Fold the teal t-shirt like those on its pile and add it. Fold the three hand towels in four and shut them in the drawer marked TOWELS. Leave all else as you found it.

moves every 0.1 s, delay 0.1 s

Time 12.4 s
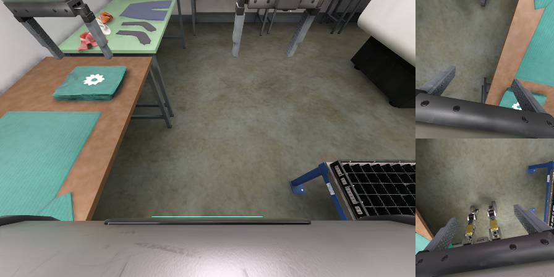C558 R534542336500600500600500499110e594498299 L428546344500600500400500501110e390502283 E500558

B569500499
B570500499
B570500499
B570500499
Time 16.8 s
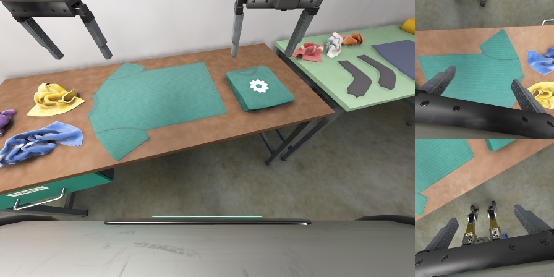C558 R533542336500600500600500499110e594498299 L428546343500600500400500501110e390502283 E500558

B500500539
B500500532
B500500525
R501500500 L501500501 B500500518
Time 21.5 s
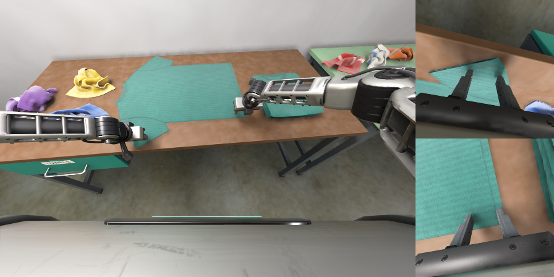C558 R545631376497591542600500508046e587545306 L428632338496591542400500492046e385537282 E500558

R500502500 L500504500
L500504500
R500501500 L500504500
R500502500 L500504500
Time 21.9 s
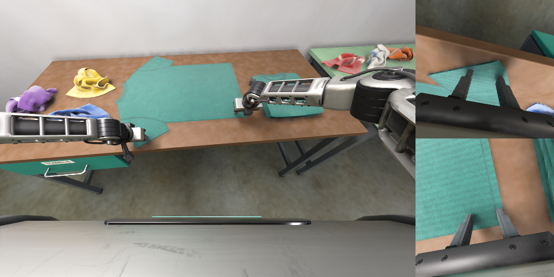C558 R545632376497591542600500508046e587546306 L428633338496591542400500492046e386537282 E500558

R500504500 L500504500
R500504500
hold
R500502501500500500495 L499504499500500500495
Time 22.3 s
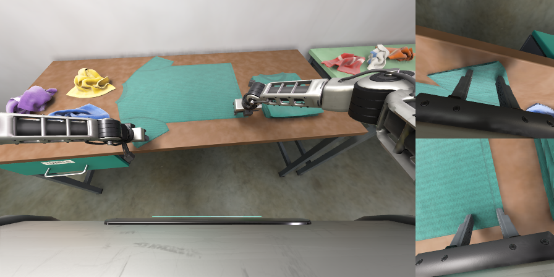C558 R545633376497591542600500508046e587546306 L428634339497591542400500492046e386538283 E500558

R499502501
R498502500500500500494 L499504499499500500494
R497502500
R497502500500500500495 L499504499499500501495
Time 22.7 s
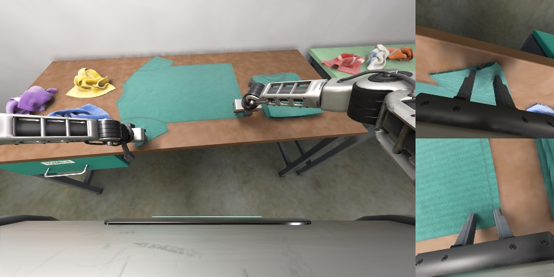C558 R545634376497591542600500508035e586547306 L428634339497590543400501492035e385538282 E500558

R497503499
R497503499500500500495 L499504499500500500495
R496504499
R496504499499500500495 L499504499499500500494
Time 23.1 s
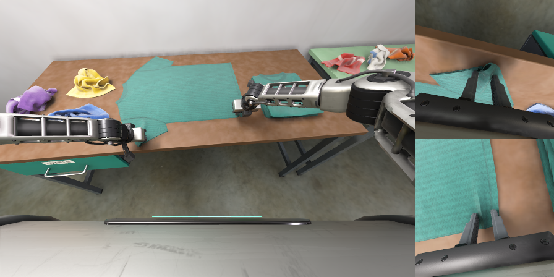C558 R544634377497590543600500508025e586547306 L428634339497590543400500492026e386538282 E500558

hold
R497504499499500501495 L499504499499500501495
R496504499
R497504499500499500495 L499504499499500500495
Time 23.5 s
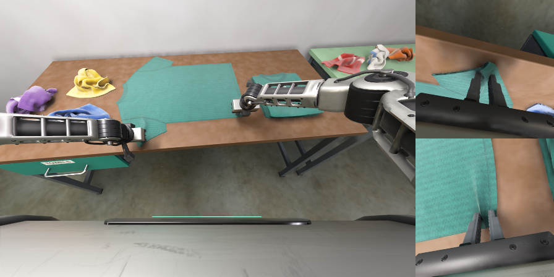C558 R543634377497591542600500508015e585547306 L428634339497590543400500492015e386538283 E500558

R497504499
R497504499499500500496 L499504499499500500497
R496504499
R497505499 L499505499499500500495
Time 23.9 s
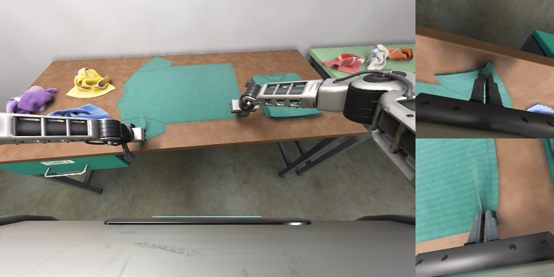C558 R542634377497590543600500509005e585547307 L428634339497590543400500492006e386538283 E500558

R497504499
R497504499
L499504499
hold
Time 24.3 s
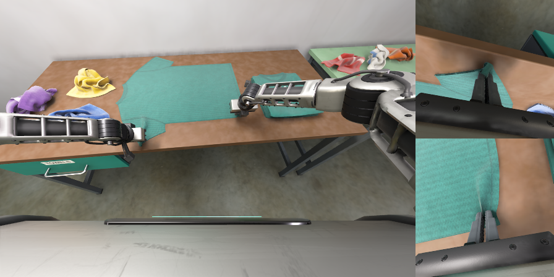C558 R541634377497590542600500508005e584547307 L428634339497590543400501492004e386538283 E500558

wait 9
R500501501500500500500
hold
hold
hold
R500500500
hold
R500501501
hold
hold
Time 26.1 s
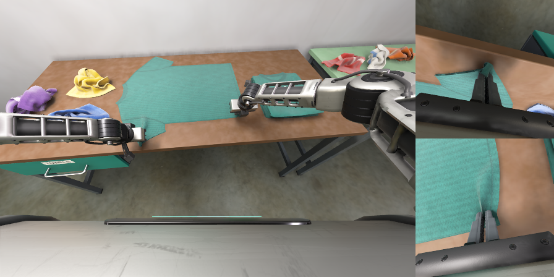C558 R541634377497590543600500508005e584547307 L428634339497590542400501492004e386538282 E500558

hold
R500501500500500500508
hold
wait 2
R500501501500500500493
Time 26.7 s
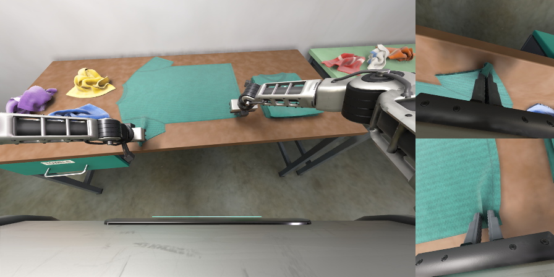C558 R541634376497590543600500508013e584547307 L428634339497590542400501492004e386538282 E500558

R500501501500500500493
hold
hold
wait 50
R499495497499500500500 L499496497499500501500
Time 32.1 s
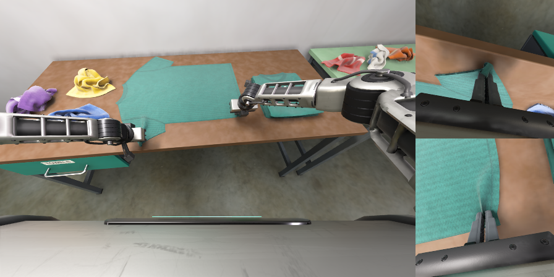C558 R541634377497590543600500508005e584547307 L428634339497590542400501492004e386538282 E500558

R498490493 L499490494
R500490487498500500500 L500489488499500501500
R502494480497500500500 L502493480497500500500
R503497474497500500500 L502496475497500500500
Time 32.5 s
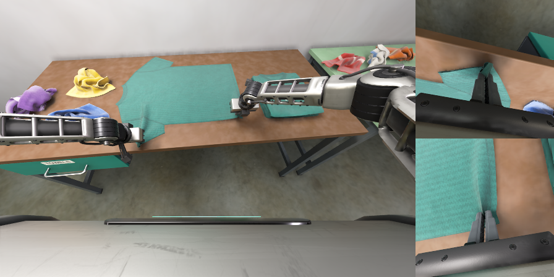C558 R541631372497591540600500508005e587545306 L428630335496591541400499492004e384536280 E500558

R503498472497500500500 L503498473497500500500
R503500474 L503500474e493505485
R502501478498500500500 L502501478498500500500
R501501487 L501501487
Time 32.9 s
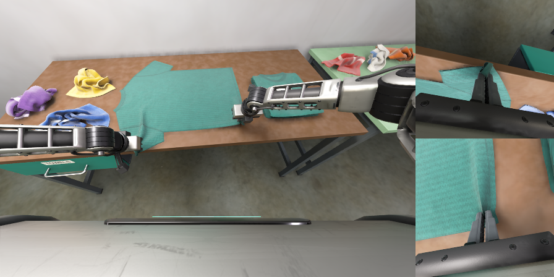C558 R542630361497593538600500508005e593543303 L429630324496593538400499492004e381537275 E500558

L500500496
hold
hold
hold
hold
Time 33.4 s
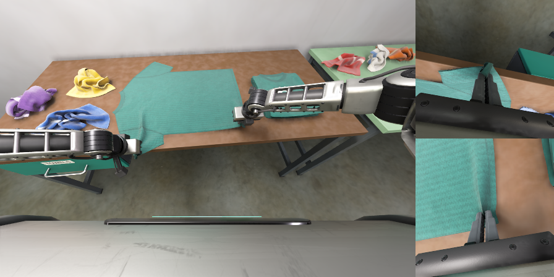C558 R542630359497593537600500508005e595543303 L429630322496593537400499492004e380537273 E500558

R499500500
hold
R499500500
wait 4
R501500491 L501500491
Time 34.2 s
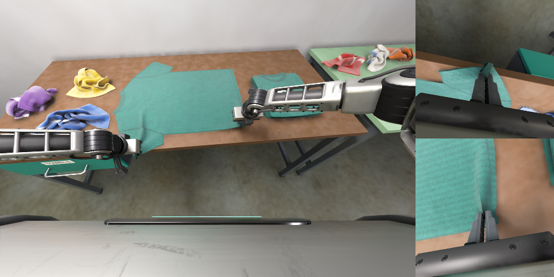C558 R542630359497593537600500508005e595543303 L429630322496593537400499492004e380537273 E500558

R502500482499500500500 L502500482499500500500
R503500472497500499500 L502500472497500499500
R503500466496500499500 L503500466497500499500
R504500463497500499500 L503500463497500500500
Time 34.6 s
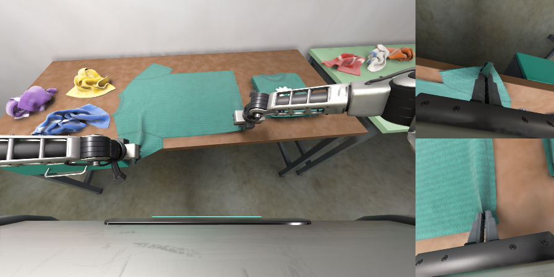C558 R542630352497594535600500508005e598542301 L430630315497594535400500492004e379537270 E500558

R504500463497500500500 L504500463496500500500
R504501463496500500500 L504501463496499499500
R504501464496500499500 L503501464496500499500
R503500467497500499500 L503500467497500500500
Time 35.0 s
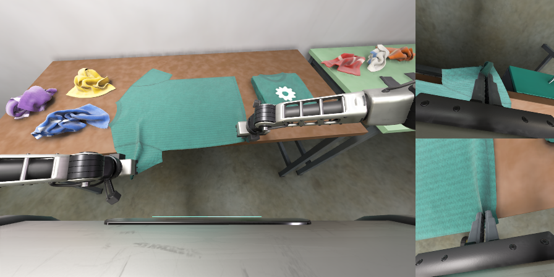C558 R544630337497595530600500508005e604542297 L431630299497595530400500491004e376537263 E500558

R503500471497500500500 L503500471497500500500
R503500478 L502500477
R502500484498500500500 L501500484498500500500e498503489
R500500491 L501500491e498502493
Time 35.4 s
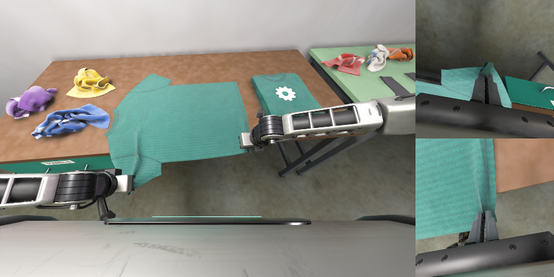C558 R545630324498596527600500508005e608543293 L432630287498596527400500491004e375537258 E500558

hold
hold
hold
hold
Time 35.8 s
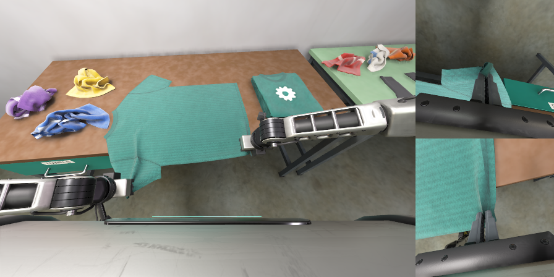C558 R545630322498597526600500508005e608543293 L433630285498597526400500491004e375538256 E500558

hold
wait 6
R501497501499500500500 L500490503
R501493503498500500500 L499479506499500500500
R500489506497500499500 L499473510497500500500
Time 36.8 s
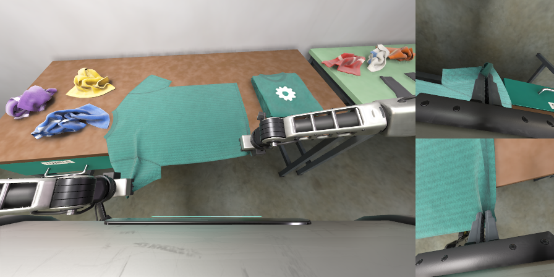C558 R545629322498597525600500508005e608542293 L433628285498597526400500491004e374537256 E500558

R500488507497500499500e497487506 L499482509
R500492505e498491504
R500497502
L500500500
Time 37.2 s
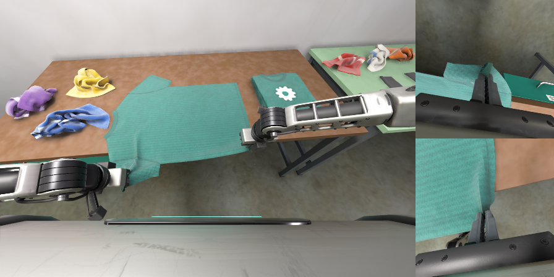C558 R545625324499598522600500508005e607538294 L432621288498597523400500491004e374534253 E500558

L500499500
hold
hold
hold
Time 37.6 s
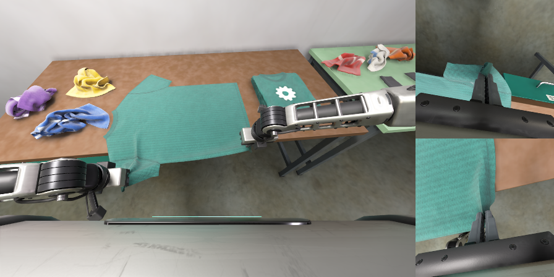C558 R545625325499598522600500508005e607538294 L432620288498597523400500491004e373534253 E500558

hold
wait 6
R501497501496500500500 L499491504496500499500
R501494503492500499500 L499480508492500499500
R500490505489500499500 L499470513488500499500
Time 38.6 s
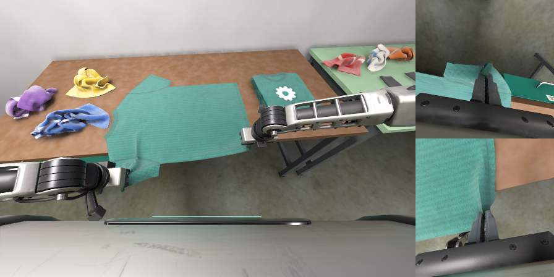C558 R545624325499598520600500508005e607538294 L432619289498598521400500491004e373533253 E500558

R500488507487500499500 L498466517485501499500
R500487510488500499500 L498465523487501498500
R499487512491500499500 L499467527490500499500
R498487513493500499500 L498470531492500499500
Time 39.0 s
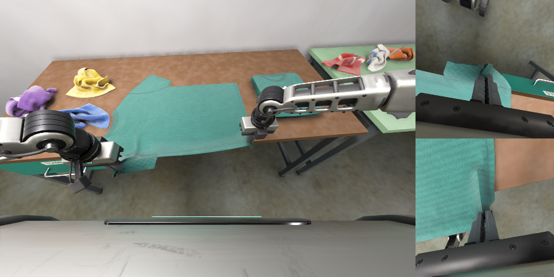C558 R545620328500600503600500508005e604534298 L431605296500600503400500492004e374530256 E500558

R498488515493500500500 L497474535493500499500e507492528
R498490517494500500500 L496479538494500499500e510491531
R498492518494500500500 L497483540494500500500
R499494518494500499500 L496486541494500500500
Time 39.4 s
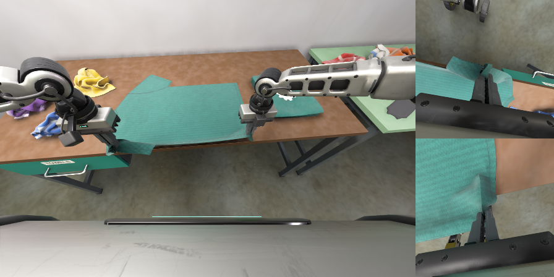C558 R545615334500600492600500508005e600533301 L430594311501600492400501492004e377528267 E500558

R499495519495500499500 L496489542495500500500
R498497519495500499500 L496492543495500500500
R498498519494500499500 L496496543495500500500
R499500519494500499500 L496500544494500499500
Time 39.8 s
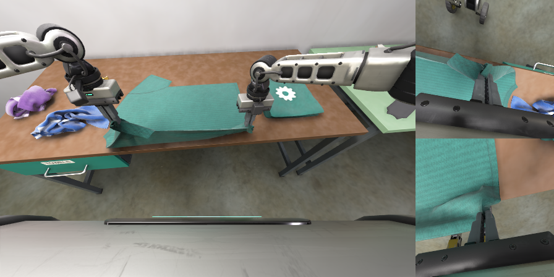C558 R544613342501599484600500508005e593533305 L429589329502599484400500492004e384526281 E500558

R499502519494500500500 L496504543494500499500
R498503516494500500500 L496507538495500500500
R498503514495500499500 L496508533496500501500
R499503512497500499500 L496507526497500500500
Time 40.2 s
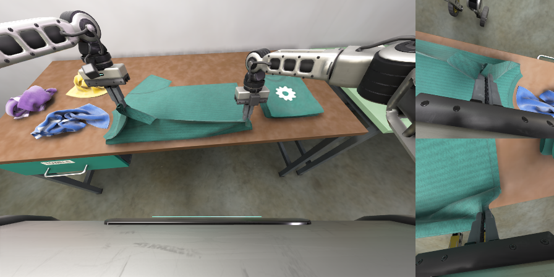C558 R543613350501597475600501508005e584536309 L428590346503597474400501492004e396528295 E500558

R500503509498500500500 L497506519497500500500
R500502504499500500500 L498504510
hold
L499500500
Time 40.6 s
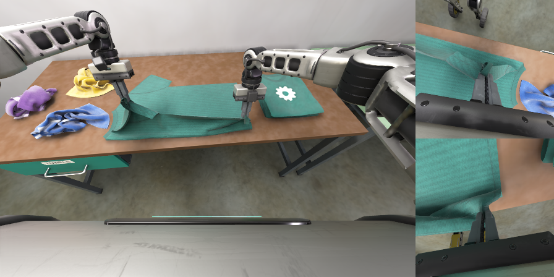C558 R543614353502596471600501508005e577538311 L427593355503595470400501492004e405530303 E500558

hold
hold
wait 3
R500500500499500500500
hold
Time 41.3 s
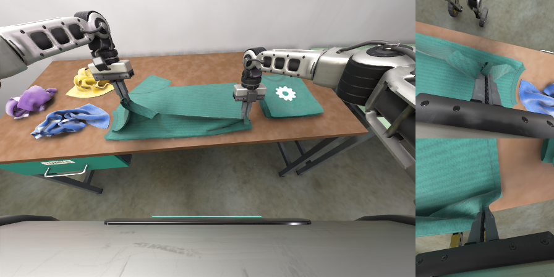C558 R543614353502596471600500508005e577538311 L427593355503596471400501492004e405530303 E500558

R500500499
R501500498 L500500499 B502500500
R501500497 L501500497 B503500501
R500500497 L500500496 B504500501
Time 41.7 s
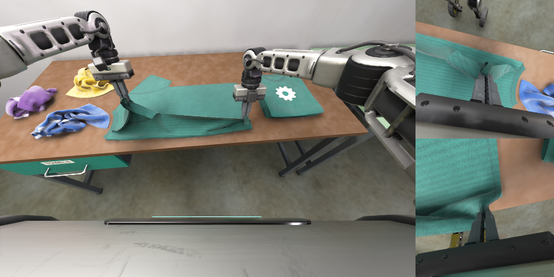C558 R543614353502595470600500508005e577538311 L427593355503596471400501492004e405530303 E500558

R500500495 L500500495 B505500501
R501499494 L500500495 B506500501
R501500493 L501500494 B507500502
R501500492 L501500493 B508500502
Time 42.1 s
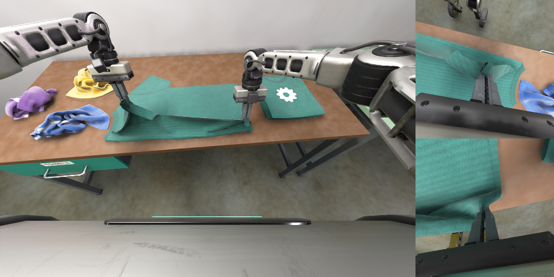C558 R543614351502595470600500508005e580538310 L427593353503596471400501492004e403530301 E500558

R501500490 L501500492 B509500502
R501500490 L502500491 B510500502
R502500489500501500500 L502500490 B511500503
R502500488 L501500489500501500500e493495495 B512500503
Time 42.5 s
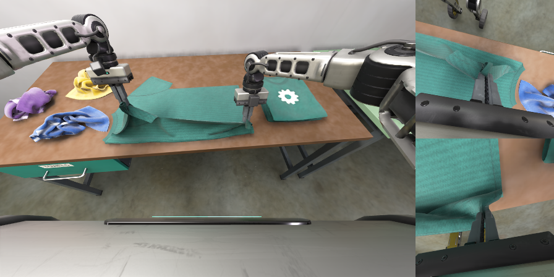C558 R544614347502596470600500508005e583537309 L427593349503596471400501492004e400530299 E500558

R502500487 L502500489 B512500503
R502500486 L502500488 B513500503
R503501484 L503500487 B514500503
R503500484500501500500 L502500487 B515500503
